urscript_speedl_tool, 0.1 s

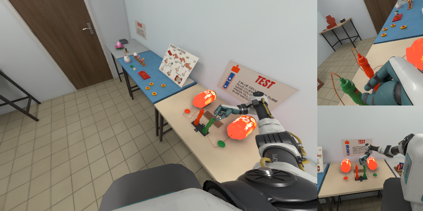R 359 555 377, -71 50 -50, -58 -1 81, 0, tips 15 36 125, 16 55 126, 7 44 68, -10 41 60, -22 40 55. Base. Camera 691, 0 76 66, 100 0 0

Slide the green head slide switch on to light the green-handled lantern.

speedl(in_tool([0.040, -0.004, -0.112, 0.00, 0.00, 0.00]), a=5)
rq_move(141)
set_thumb([-0.006, -0.038, -0.018])
set_index([-0.003, 0.023, -0.008])
set_middle([0.000, 0.000, 0.000])
set_ring([0.000, -0.005, 0.009])
set_little([0.000, 0.000, 0.000])
set_base([0.000, 0.000, 0.00])
